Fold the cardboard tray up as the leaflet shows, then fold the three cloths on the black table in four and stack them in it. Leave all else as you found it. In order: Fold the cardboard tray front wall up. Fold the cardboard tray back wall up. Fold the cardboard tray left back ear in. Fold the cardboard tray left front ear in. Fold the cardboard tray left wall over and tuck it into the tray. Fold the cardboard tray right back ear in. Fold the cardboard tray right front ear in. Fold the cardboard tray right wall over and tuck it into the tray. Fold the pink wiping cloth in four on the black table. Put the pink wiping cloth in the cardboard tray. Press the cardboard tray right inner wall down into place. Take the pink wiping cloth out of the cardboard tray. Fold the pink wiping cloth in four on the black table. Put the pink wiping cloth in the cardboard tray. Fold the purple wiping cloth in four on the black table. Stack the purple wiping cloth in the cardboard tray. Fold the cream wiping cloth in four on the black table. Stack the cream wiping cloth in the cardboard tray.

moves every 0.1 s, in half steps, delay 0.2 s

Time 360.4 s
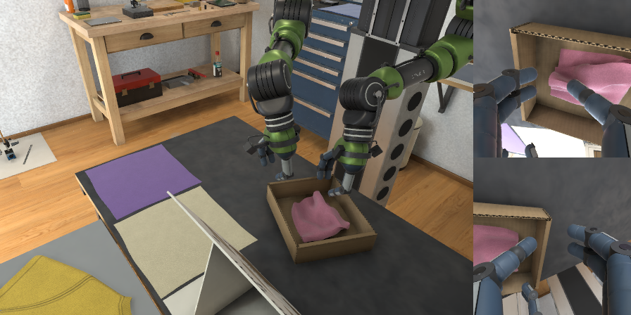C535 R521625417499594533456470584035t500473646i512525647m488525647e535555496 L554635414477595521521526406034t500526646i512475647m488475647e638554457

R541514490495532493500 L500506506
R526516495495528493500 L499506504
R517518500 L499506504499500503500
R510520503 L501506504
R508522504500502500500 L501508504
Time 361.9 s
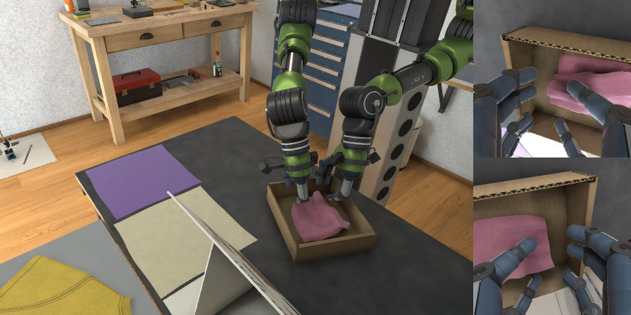C535 R534639412513595529479474594035t500473646i512525647m488525647e537555494 L555640415476595521520527406034t500526646i512475647m488475647e638554457

hold
L499498504
hold
R499500504
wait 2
R501498502
hold
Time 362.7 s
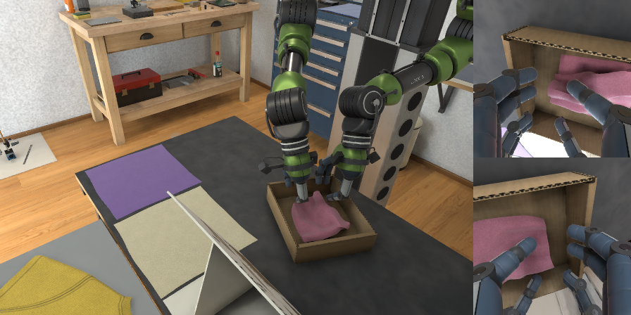C535 R534639413513595529479474594035t500473646i512525647m488525647e537555494 L554639415476595521520527406034t500526646i512475647m488475647e638554456

R501506502 L501508502
R498516501 L501516504
R496522501 L501524504
R496522501 L500524506
R497520503 L500522506
R499518503 L498516507
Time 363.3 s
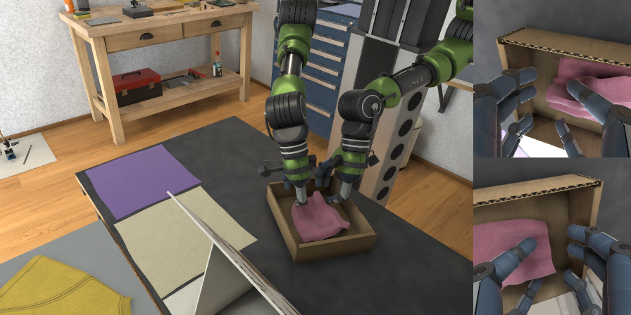C535 R534642412513595529479474594035t500473646i512525647m488525647e537554493 L555642416476595521520527406034t500526646i512475647m488475647e637554456

R498518501 L498512505
R499516503 L495508504
R499514503 L490508501
R499512503 L488506502
L487506500
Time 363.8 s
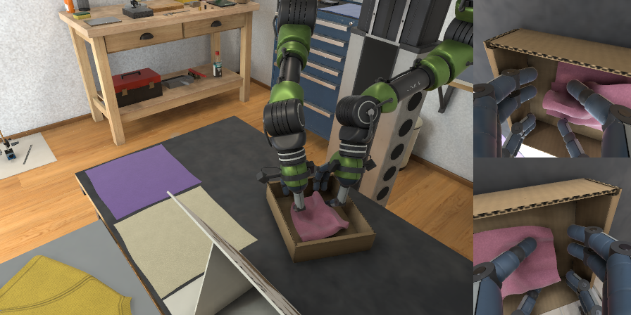C535 R533646412513595529479474594034t500473646i512525647m488525647e536553490 L554646416476595521520527406034t500526646i512475647m488475647e636555455

R501504502 L487504500
R501502502 L492506501
L496506501
L499504503
hold
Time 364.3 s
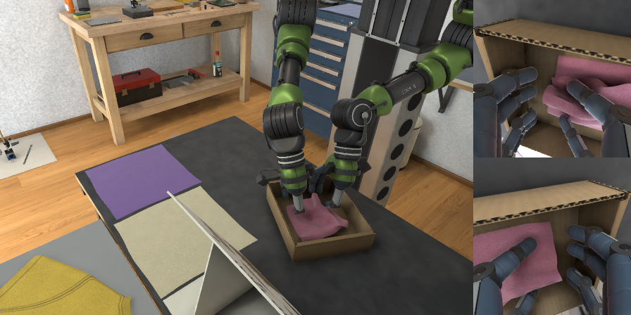C535 R533647412513595529479474594034t500473646i512525647m488525647e536552489 L551647416476595521520527406034t500526646i512475647m488475647e634556453

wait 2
L501500502
R501500504
R501502504 L501502504
L499502504
R501502504
R501502504 Lt500501500
L501502502
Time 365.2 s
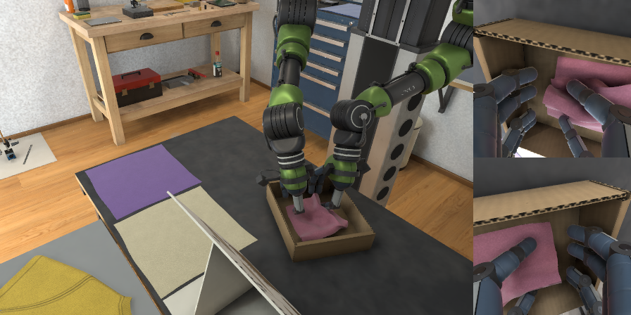C535 R533648413513595529479474594034t500473646i512525647m488525647e536552489 L551648416476595521520526406033t500526645i512475647m488475647e634556453

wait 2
L499502504
hold
Lt500502501
R501502502
L501502502
R500502500
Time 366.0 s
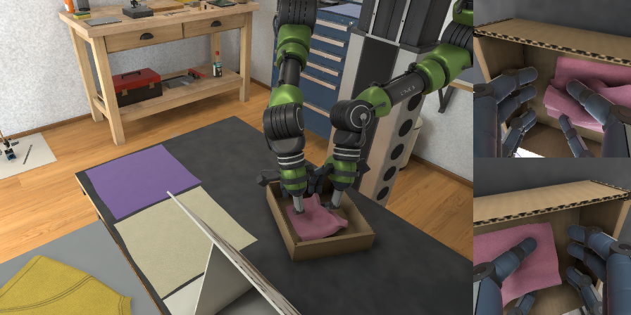C535 R533648413513595529479474594034t500474646i512525647m488525647e536552489 L551648416476595521520526406033t500526645i512475647m488475647e634557452

R497502499 L503502501t500502501
Rt500499500
R496502499 L503502503t500503501
R496502499 L505502502
R493500498t500498500
R493500498 L507502502
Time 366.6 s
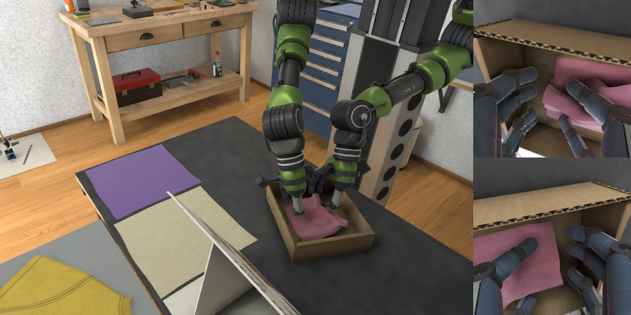C535 R533648412513595529479474594033t500475645i512525647m488525647e536552488 L551648416475595521520526406033t500525645i512475647m488475647e634556453

R493500498 L508502504
R493500498t500497501 L508502504t500503500
R491500499 L510502503
R489500500 L510502505
R489500498 L510502505
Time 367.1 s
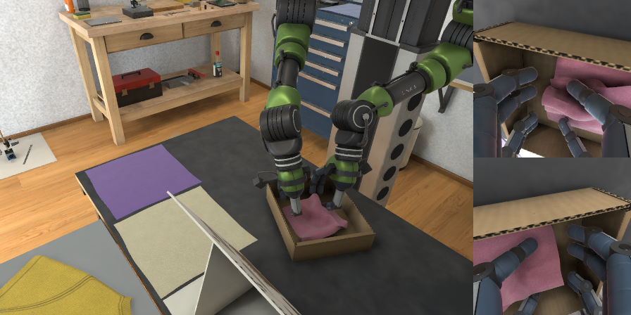C535 R531648411513595529479474594033t500475645i512525647m488525647e535551487 L552648416475595521520526406034t500526645i512475647m488475647e634556453

R489500498 L510502505
R487500498 L512502504t500502501
R489502500t500497501 L510502505
R492502501
hold
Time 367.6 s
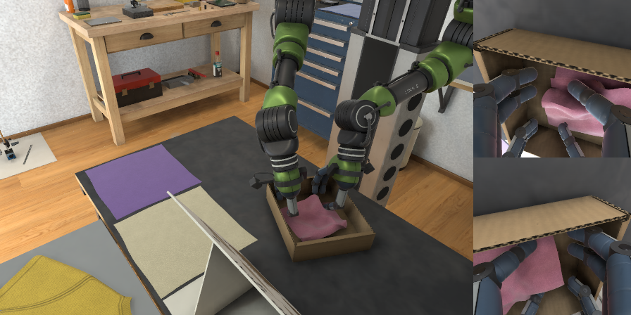C535 R529648411513595529479474594034t500474645i512525647m488525647e534550486 L554648416475595521520526406035t500527645i512475647m488475647e635556454

hold
L503502503
Lt500501500
L503502503501498497500
L503502503503494497500
L504502505505492496500
L504502505505488496500t500501501
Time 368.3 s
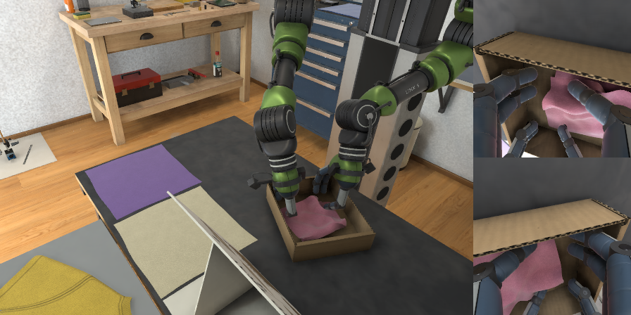C535 R528648411514595529479474594034t500474645i512525647m488525647e533550485 L554648416476595521521526406035t500527645i512475647m488475647e636555454

L504502505507486495500
L504500505509482495500
L505502507509482495500t500501500
L505502507508482493500
L505502507508482493500
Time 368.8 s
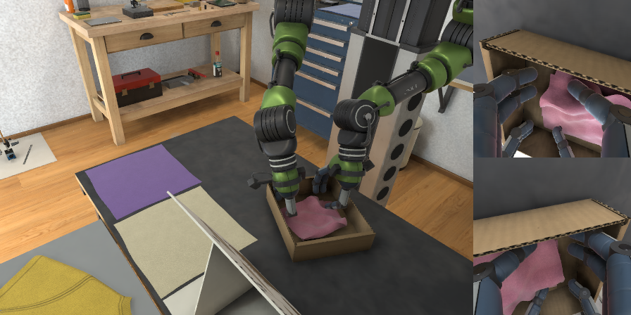C535 R528648411514595529479474594034t500474645i512525647m488525647e533550485 L555648417476594523530529409034t500526646i512475647m488475647e634556454

L505500507508482493500
L505500507509482495500t500501501
L503500508509482495500i500498500
L502500506507486495500
Li500497500
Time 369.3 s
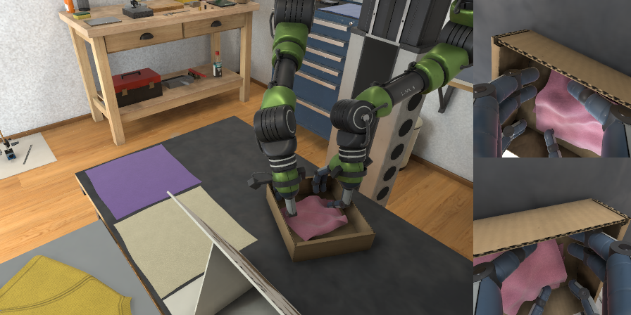C535 R528648410514595529479474594034t500474645i512525647m488525647e533550485 L555648417477594525543533416033t500526646i512477646m488475647e633557454

Lt500501500i500496501
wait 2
Rt500496501 Lt500502500
R501498502 L501498504i500496500
R501494502 L501494502
R501490502 L500488500
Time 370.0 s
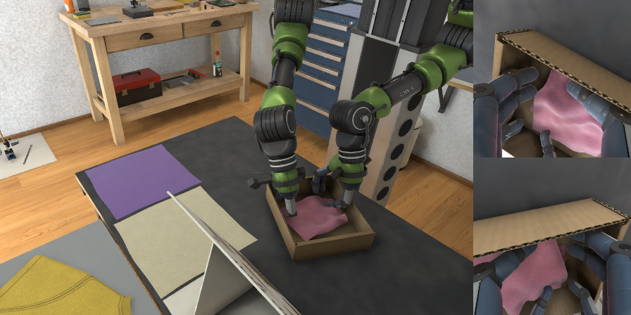C535 R528648410514595529479474594034t500474645i512525647m488525647e533550485 L555648418477594526548534419033t500526645i512476647m488475647e631557453

R501484502 L499484498
R501478502500498500500t500501500 L499480498500498500500t500499500i500501500
R501474502501494502500t500503499 L501476497498494501500t500499500i500502500
R503470501499488503500 L501470497498490501500
R503464501499486504500 L502468499496488501500i500502500
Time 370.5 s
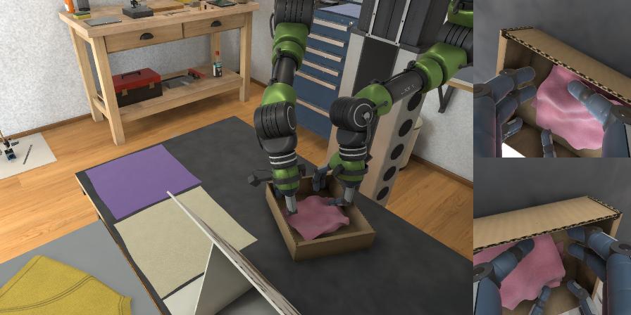C535 R528646410513595529479474594037t500471646i512525647m488525647e534551487 L555645417477594526548534419036t500527646i512473647m488475647e632557454

R501460504499486504500 L502464499496486501500i500501500
R501456504499486504500 L502460499496486501500
R502452506501486502500 L502456499498488501500
R502448506501484504500 L502452499498488501500
R501444508501484504500 L502448499498488501500
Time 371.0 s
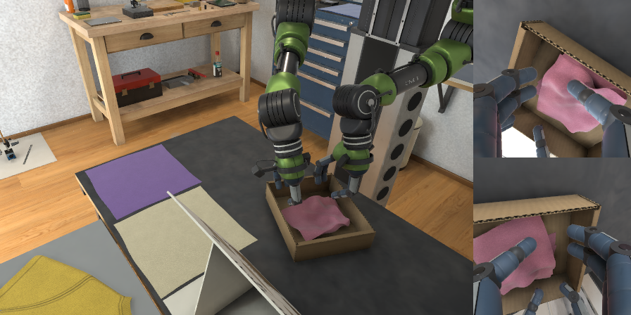C535 R528638410507595530470474592035t500473645i512525647m488525647e535553490 L556638416474594521555533423034t500526646i512475647m488475647e634556455

R500438506499486504500 L502444499496488501500
R502444506501488502500 L504450499497490499500
R502464506 L503468501
hold
hold
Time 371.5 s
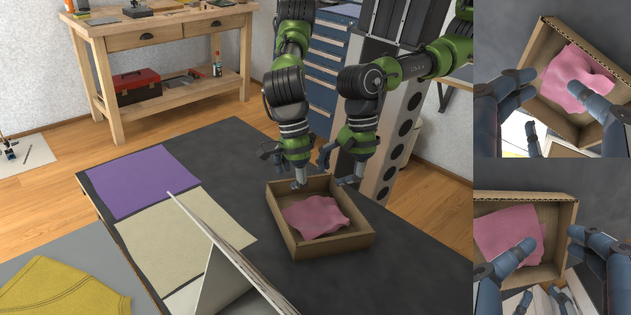C535 R528626411502595530461473588034t500473645i512525647m488525647e537555494 L556627415472594518562531428034t500526646i512475647m488475647e637555456

hold
hold
R506510492494504500500 L506496500498504501500
R510520481489510500500m500501500 L510494499496508499500t500501500m500499500
R512530474487512498500 L513492495494510500500
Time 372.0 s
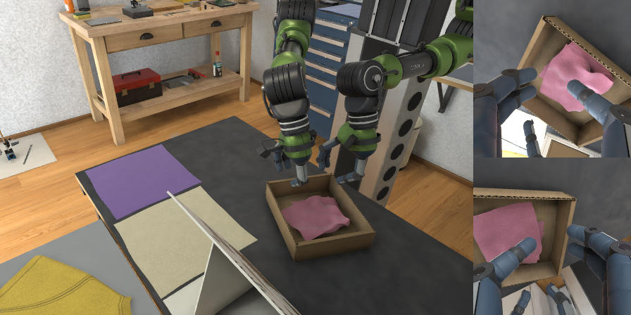C535 R528625411502595531461472588034t500473645i512525647m488525647e537555494 L556626415473595518562531428034t500526646i512475647m488475647e637555456

R512532474486514496500 L513492495494510500500i500499500
R510532475486514496500 L513492495496510499500
R510534480484514497500i500501500 L514492497495512498500
R507534485484514497500 L513492495495512498500
R505536490484514497500 L513492495493512498500
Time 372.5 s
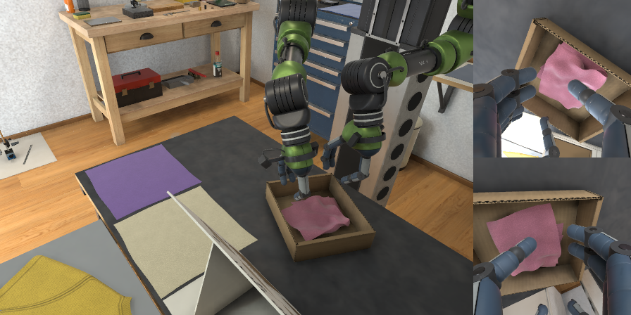C535 R531632406506597522469481593035t500473645i512525647m488526647e537554493 L559625414474595516557529423036t500527646i512474647m488474647e639553458

R502536493489512498500 L513492495493510498500
R501540496490508497500 L514492497493510498500t500501500i500499500m500499500
R501540496493504498500 L513494495496512499500
R499542496493504498500 L513494495496512499500t500501500
R499538498494504500500 L513494495496512499500m500499500
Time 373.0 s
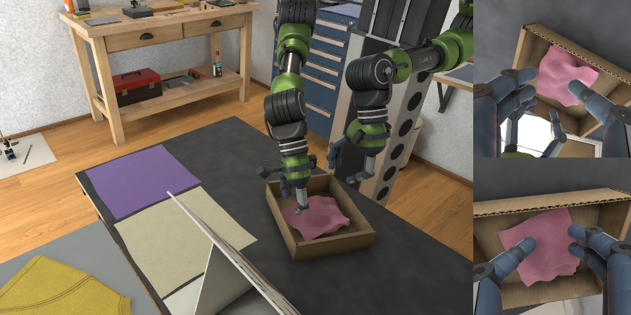C535 R531640403510599512476490597035t500473645i512526647m488526647e537554493 L561623412477596514550524417037t500527646i512474647m488474647e640552459

R500532500494504500500 L514492497495510498500t500501500i500499500
R501526502 L514492497495510498500
R501520502 L513492495493510498500m500499500
R501514502 L513492495493512498500
R501510502 L514492497495512498500
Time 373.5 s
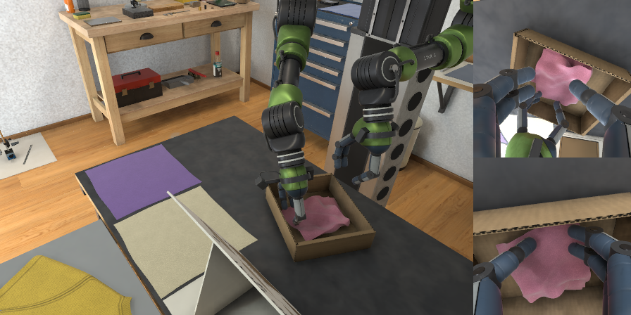C535 R531648402510599509479494598035t500473645i512526647m488526647e536553491 L564622411479597513543521412039t500529646i512473647m488473647e642551462

hold
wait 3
R501500502
R501502502
R501504502
R501506504t500499500
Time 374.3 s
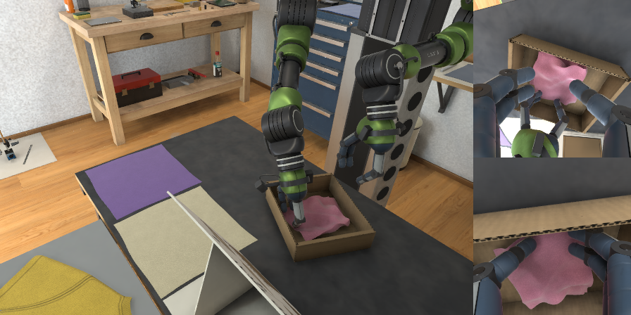C535 R531650402510599508479494598035t500473645i512526647m488526647e536552489 L566621410481598511538518409039t500529646i512472647m488472647e643550463

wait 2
Rt500498501
Rt500497501
Rt500501500i500497499m500497499
Rt500509498i500491498m500491498
Rt500516495i500486496m500486496
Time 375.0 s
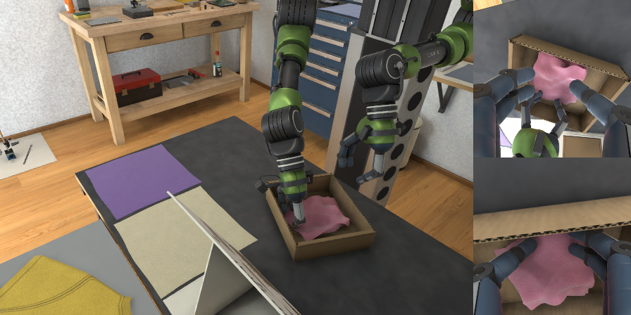C535 R531650402510599508479495598034t500474645i512526647m488526647e536552489 L566621410481598511538518409039t500529646i512472647m488472647e643550463

Rt500518494i500486496m500486496
Rt500514495i500488497m500488497
R501500502t500505499i500494499m500495499 L501498502
R503502503t500497503i500501502m500501502
R503504503t500491505i500506503m500505503
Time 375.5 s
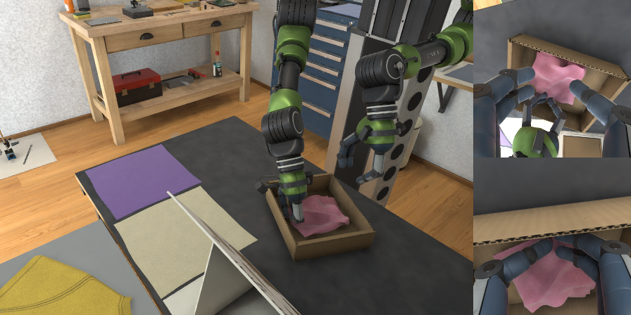C535 R531651402510599508479494598000t500493639i512509642m488509642e536552489 L566621410481598512538518409039t500529646i512472647m488472647e643550463

R501506504m500505503
R501508504t500495503i500504503m500503502 L501500502
Rt500493503i500506503m500503501
R502506506
R500504506t500493503
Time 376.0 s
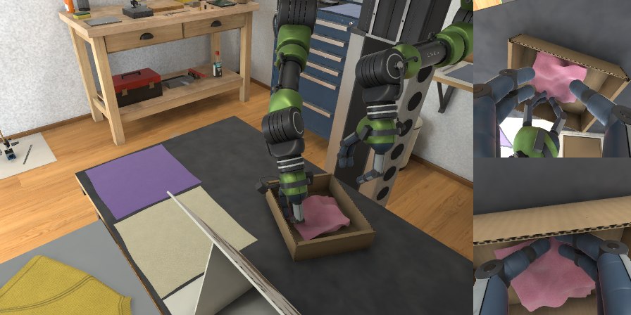C535 R532651402510599508479494598006t500489642i512510644m488514646e536552488 L566621410481598511538518409039t500529646i512472647m488472647e643550463

Rt500493503i500506503m500502501
Rt500494503m500501501
Rt500494503i500506502
Rt500498501i500502501m500497499
R501504504t500506498i500495499m500491497
Rt500512495i500489497m500486495
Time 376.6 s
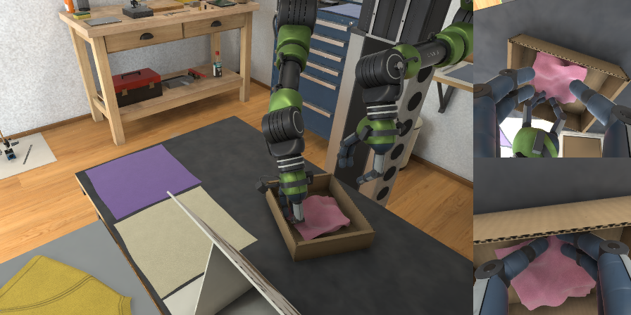C535 R532650402510599508479494598010t500487644i512513645m488517647e536552488 L566621410481598511538518409039t500529646i512472647m488472647e643550464

R501504504t500514494i500488496m500487495
Rt500511495i500489496m500491496
Rm500491497
R501502504
hold
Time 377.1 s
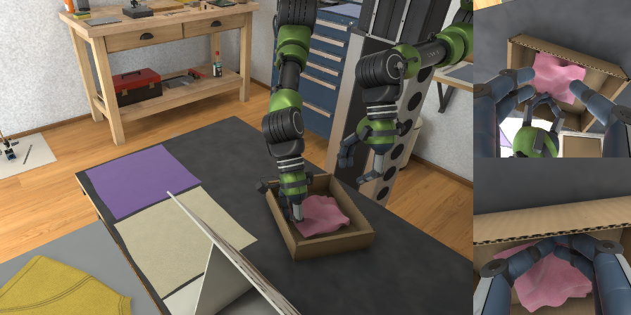C535 R532651402510599508479494598000t500495641i512506643m488508644e536552488 L566621410481598511538518409039t500529646i512472647m488472647e643550463

R501504504t500509496
hold
Ri500493498
Rt500508497
Rt500509496m500491496
Ri500492497m500490496
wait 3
Rt500510496
hold
hold
R501498504t500510495i500491497m500489495
R501492504
R503484503m500488495
R504478505t500510495i500492497
R506472504497500503500t500505498i500496499m500492498
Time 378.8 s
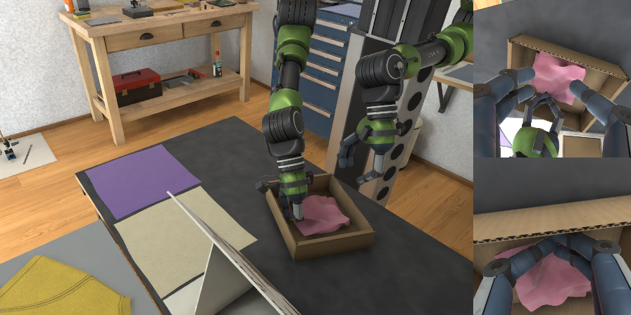C535 R532650402510599508479494598000t500496642i512504644m488508645e536552489 L566621410481598511538518409039t500529646i512472647m488472647e643550463

R506470506496500508500t500501500i500500501m500496499
R509464507495500510500
R509458507496500512500t500502500i500499500
R512454509496500512500i500498499m500495498
R514452510496498512500t500503499
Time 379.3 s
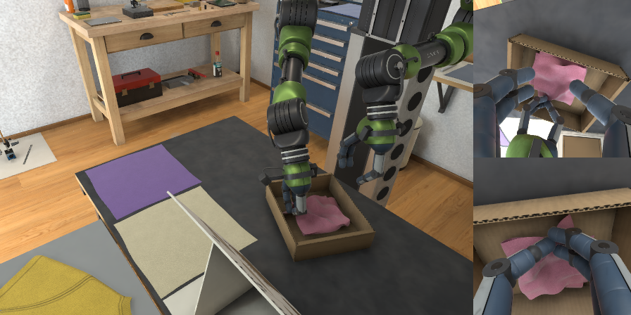C535 R533645402507600507479495598000t500495642i512504645m488507646e538555495 L566621410481598512538518409039t500529646i512472647m488472647e643550464

R515446512496498512500
R517442513496500512500
R517438513496500512500
R517438513497500510500t500505498i500496498m500493497
R512454511498500507500t500503499i500498499m500495498
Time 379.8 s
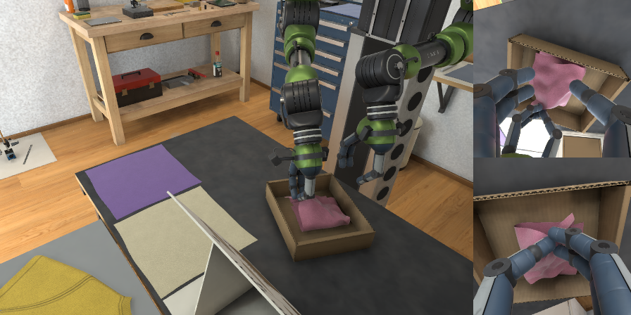C535 R535634404498600503479496598000t500495643i512504645m488507646e541559503 L566621410481598512538518409039t500529646i512472647m488472647e643550464

hold
hold
hold
hold
hold
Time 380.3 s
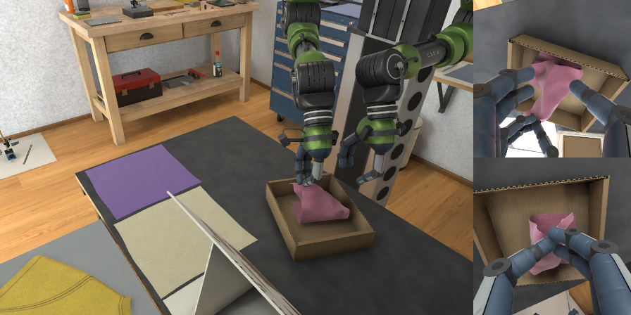C535 R537626406493600502479497598000t500495643i512504645m488507646e543560508 L566621410481598511538518409039t500529646i512472647m488472647e643550464

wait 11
R501494502498498501500
R498476501496496506500
R496454501494494513500
R492438503493492517500
R491434505494492519500
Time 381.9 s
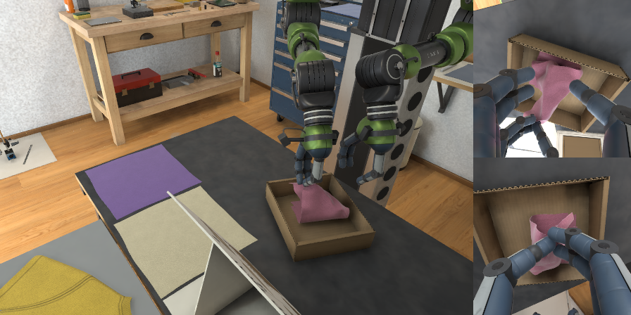C535 R537625405492600501478497598000t500495643i512504645m488507646e543560508 L566621410481598511538518409039t500529646i512472647m488472647e643550463

R489434506494492519500
R487434507492492520500
R486434507492492520500
R484436510492492520500
R484436510494492519500
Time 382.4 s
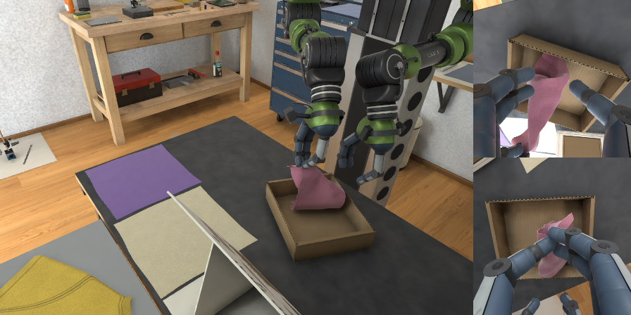C535 R535611406479598495473499596000t500495643i512504645m488507646e544561512 L566621410481598511538518409039t500529646i512472647m488472647e643550464

R484436510494492519500
R483436510492492520500
R481438513492492518500
R479438514492496518500
R476436517491500516500
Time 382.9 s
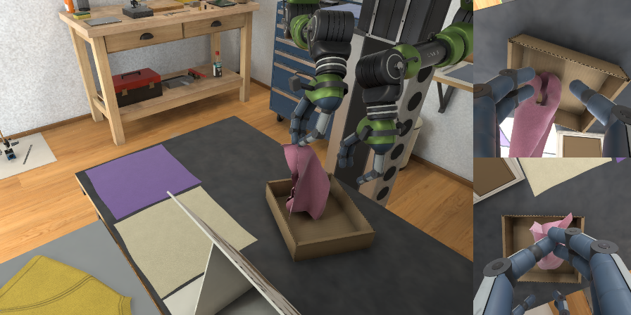C535 R531597407466593488467500594000t500495643i512504645m488507646e544562515 L566621410481598511538518409039t500529646i512472647m488472647e643550464

R473434520488504515500
R468432524488506515500
R466432529488506515500
R463432532488506515500
R462438535488506515500
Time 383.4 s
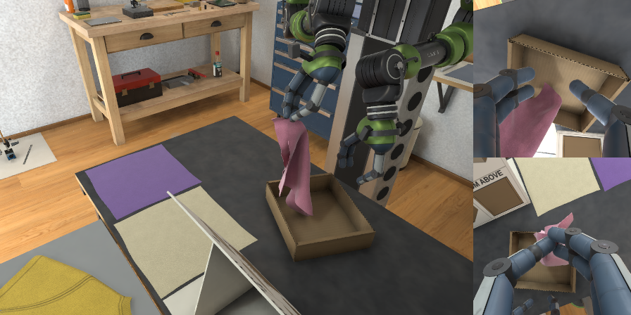C535 R525583410455587481466504594000t500495643i512504645m488507646e544563520 L566621410481598511538518409039t500529646i512472647m488472647e643550464

R460444536488506515500
R458454538488506515500
R459464540488506515500
R459474540489508510500
R459480540492508507500
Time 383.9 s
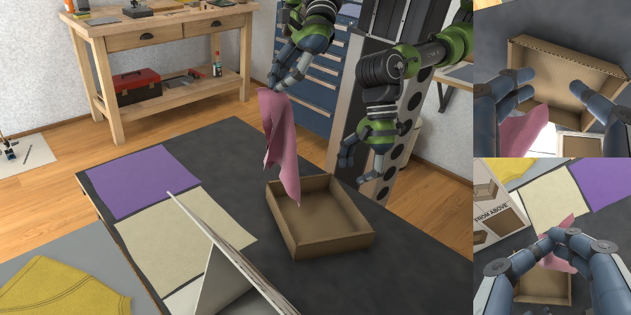C535 R517570417445580475470509595000t500495643i512504645m488507646e544563526 L566621410481598511538518409039t500529646i512472647m488472647e643550464

R459484540493508505500
R460486542494508502500
R459488545494508502500
R457488545494508502500
R455490548492508503500
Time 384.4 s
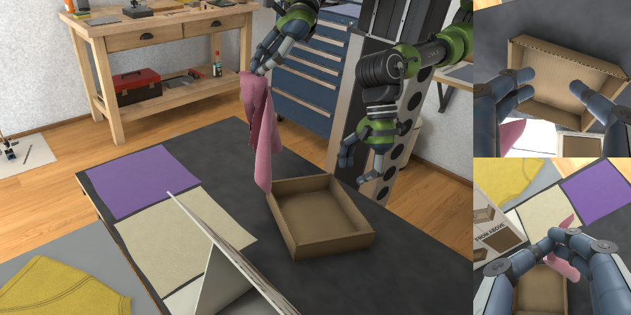C535 R508565426440575473474513596000t500495643i512504645m488507646e544564534 L566621410481598511538518409039t500529646i512472647m488472647e643550464

R456490550492508503500
R455490552492508503500
R453492553495508504500
R453492553495508504500
R452494555494508502500
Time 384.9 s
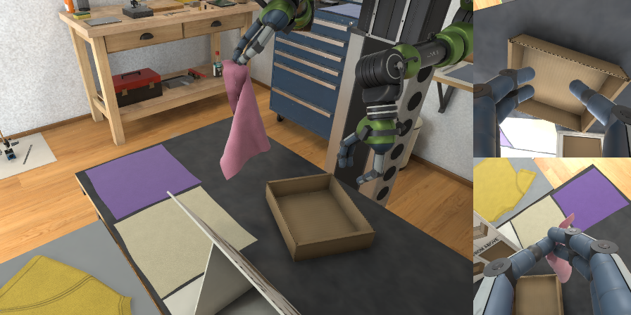C535 R498563436437573473480518596000t500495643i512504645m488507646e546563543 L566621410481598511538518409039t500529646i512472647m488472647e643550464

R452494557494508502500
R451494558494508502500
R449496561494508502500
R450496562492508503500
R448498563492508503500
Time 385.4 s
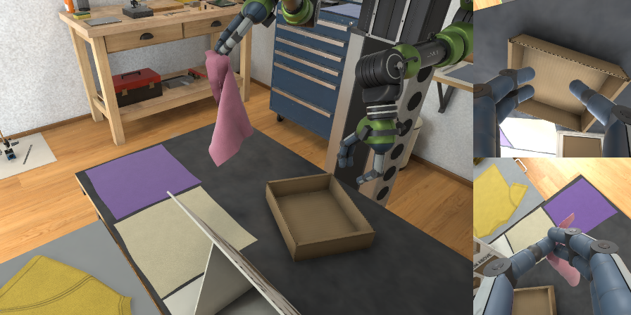C535 R487562447435571474485522596000t500495643i512504645m488507646e552561551 L566621410481598511538518409039t500529646i512472647m488472647e643550464

R452500562495508504500
R465498544497506503500
hold
hold
hold
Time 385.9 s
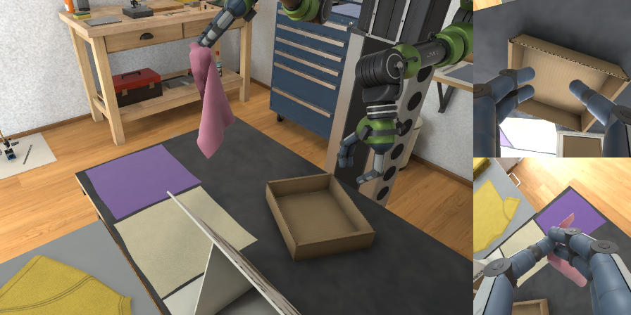C535 R477561460432569474489526596000t500495643i512504645m488507646e561559555 L566621410481598511538518409039t500529646i512472647m488472647e643550464

hold
hold
hold
R500502500
hold
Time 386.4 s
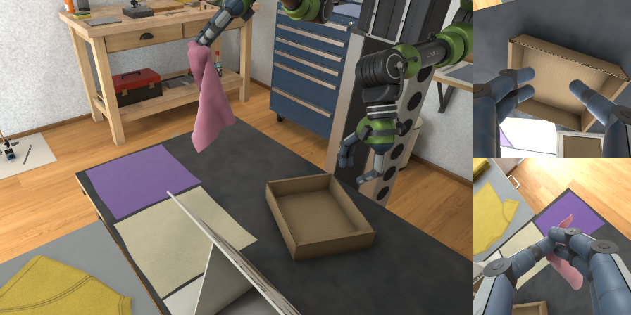C535 R476561461432569474490526596000t500495643i512504645m488507646e561559555 L566621410481598511538518409039t500529646i512472647m488472647e643550463

hold
hold
hold
hold
hold
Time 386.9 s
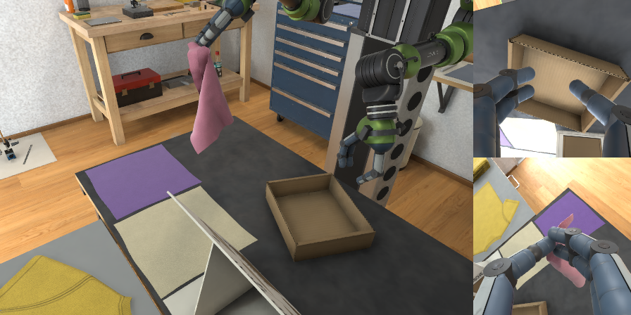C535 R476561461432569474490526596000t500495643i512504645m488507646e561559555 L566621410481598511538518409039t500529646i512472647m488472647e643550463

hold
hold
hold
hold
hold
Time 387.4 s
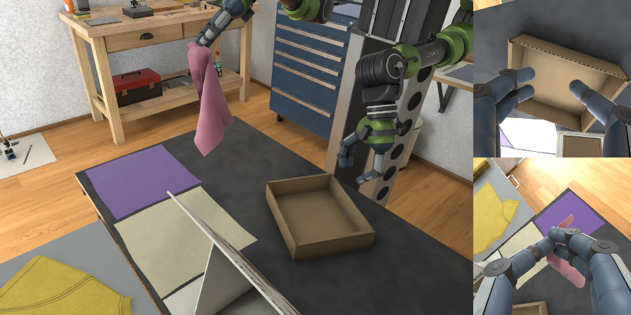C535 R476561461432569474490526596000t500495643i512504645m488507646e561559555 L566621410481598511538518409039t500529646i512472647m488472647e643550463

hold
hold
hold
hold
hold
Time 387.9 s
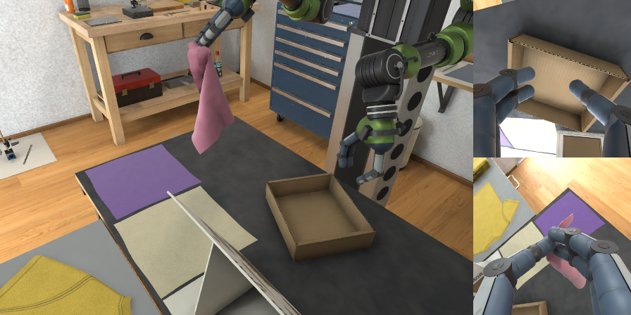C535 R476561461432569474490526596000t500495643i512504645m488507646e561559555 L566621410481598511538518409039t500529646i512472647m488472647e643550463

hold
hold
hold
hold
hold
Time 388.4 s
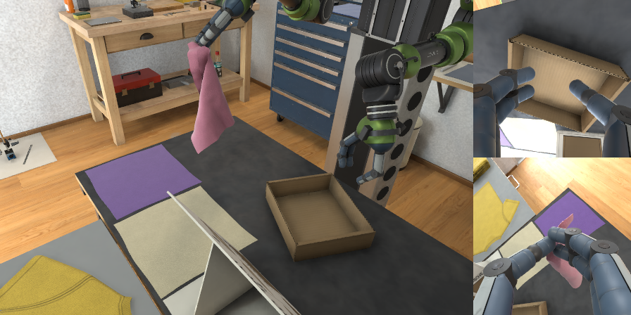C535 R476561461432569474490526596000t500495643i512504645m488507646e561559555 L566621410481598511538518409039t500529646i512472647m488472647e643550463

hold
hold
hold
hold
hold
